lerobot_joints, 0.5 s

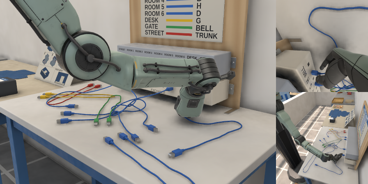R joints 8 26 57 51 -72 101, 742 119 65, 48 88 -4, -8 0 -100, 12, tips 20 33 149, 22 77 150, 8 52 90, -13 49 78. Torso joints 758. Base. Camera 51 -609 366, 53 80 -27, 83 -56 -2
{"j1.pos": 7.5, "j2.pos": 26.5, "j3.pos": 56.8, "j4.pos": 51.1, "j5.pos": -71.9, "j6.pos": 101.5, "grip.pos": 11, "thumb_x.pos": 20.4, "thumb_y.pos": 33.3, "thumb_z.pos": 148.7, "index_x.pos": 21.7, "index_y.pos": 77.4, "index_z.pos": 150.2, "middle_x.pos": 7.9, "middle_y.pos": 51.8, "middle_z.pos": 90.1, "ring_x.pos": -13.4, "ring_y.pos": 48.7, "ring_z.pos": 78.0, "t1.pos": 757.5, "forward.pos": 0.0, "left.pos": 0.0, "turn_left.pos": 0.0}

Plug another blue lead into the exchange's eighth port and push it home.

{"j1.pos": 7.8, "j2.pos": 26.6, "j3.pos": 57.0, "j4.pos": 51.0, "j5.pos": -71.9, "j6.pos": 101.8, "grip.pos": 10, "thumb_x.pos": 19.4, "thumb_y.pos": 34.2, "thumb_z.pos": 148.8, "index_x.pos": 20.2, "index_y.pos": 78.1, "index_z.pos": 150.4, "middle_x.pos": 7.9, "middle_y.pos": 52.5, "middle_z.pos": 90.1, "ring_x.pos": -13.5, "ring_y.pos": 48.2, "ring_z.pos": 79.5, "t1.pos": 757.5, "forward.pos": 0.0, "left.pos": 0.0, "turn_left.pos": 0.0}
